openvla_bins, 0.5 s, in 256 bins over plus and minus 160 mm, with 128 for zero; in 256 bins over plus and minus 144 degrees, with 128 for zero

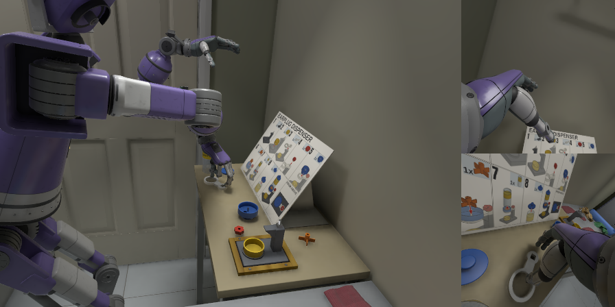R -39 91 1026, -6 91 40, 72 32 -62, 67, tips 15 6 125, 24 88 125, 6 88 125, -10 40 66. L -21 -353 1002, 68 65 -35, -73 63 -25, 96, tips 15 12 123, 21 -106 124, 4 -106 125, -13 -107 122. Base. Camera 532, 6 -91 -40

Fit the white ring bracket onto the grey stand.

128 143 134 128 128 128 146 128 134 128 128 121 128 128 121 128 128 128 128 128 128 128 128 128 128 255 128 128 128 128 128 128 128 128 128 128 128 128 128 128 128
